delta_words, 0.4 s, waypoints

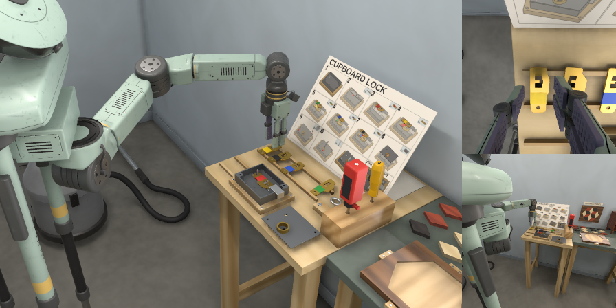R 138 880 1329, 0 100 -1, 53 -1 -84, 39. Base. Camera 932, 0 58 82, 100 0 0

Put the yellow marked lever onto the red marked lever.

R right 1 down 25 near 1 tipaway 0
